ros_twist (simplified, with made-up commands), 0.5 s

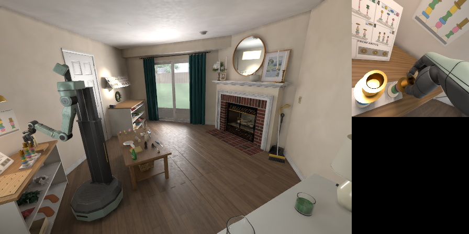R 146 -570 169, -2 -1 -100, -8 -100 1, 12, tips 14 33 149, 25 76 150, 8 53 84, -14 50 75. Base. Camera 1353 1292 853, -94 -16 -29, -15 99 -4

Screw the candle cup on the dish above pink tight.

twist: {linear: {x: 0.000, y: 0.000, z: 0.000}, angular: {x: 0.00, y: 0.00, z: 0.00}}
gripper: {position: 0.021}
thumb: {thumb_x: -0.014, thumb_y: -0.044, thumb_z: 0.009}
index: {index_x: -0.002, index_y: 0.042, index_z: 0.010}
middle: {middle_x: 0.000, middle_y: 0.000, middle_z: 0.000}
ring: {ring_x: 0.000, ring_y: 0.000, ring_z: 0.000}
cmd_vel: {linear: {x: 0.000, y: 0.000}, angular: {z: 0.000}}
